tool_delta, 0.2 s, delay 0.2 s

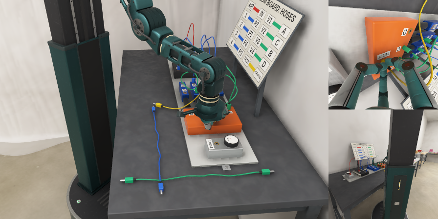R 167 586 845, 25 78 57, 33 -63 71, 3, tips 0 2 144, 12 7 152, -12 7 152. Base. Camera 647, 0 54 84, 100 0 0

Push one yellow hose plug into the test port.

R500503495500500500499t500498500i501500500m499501500 B500500500
